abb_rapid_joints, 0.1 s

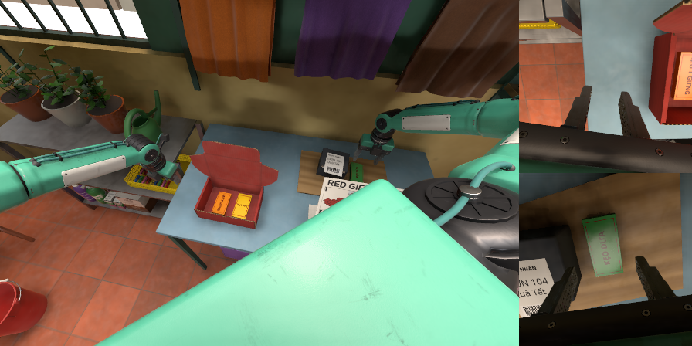R joints 62 89 -101 84 95 -51 39, 377 -707 113, -1 0 -100, -72 -69 0, 73. L joints 84 15 -115 76 87 -53 12, 662 30 144, 13 -12 -98, -79 -61 -3, 35. Torso joints 809. Base. Head -30 54. Camera 118 -39 790, 51 -29 -81, -50 -87 0
T_ROB_R: MoveAbsJ [62.1,89.3,-101.1,83.8,94.7,-51.3,39.0], vmax, fine, tool0;
T_ROB_R: g_MoveTo 73.2;
T_ROB_L: MoveAbsJ [84.2,15.0,-115.4,75.7,86.8,-53.1,11.5], vmax, fine, tool0;
T_ROB_L: g_MoveTo 34.7;
Set_torso [809.0];
Set_base [0.0,0.0,0.0];
Set_head [-29.9,54.1];

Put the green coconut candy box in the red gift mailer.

T_ROB_R: MoveAbsJ [58.8,85.6,-102.6,79.5,96.8,-46.8,37.6], vmax, fine, tool0;
T_ROB_L: MoveAbsJ [84.2,15.0,-115.4,75.6,86.8,-53.1,11.5], vmax, fine, tool0;
Set_base [0.0,-0.1,0.0];
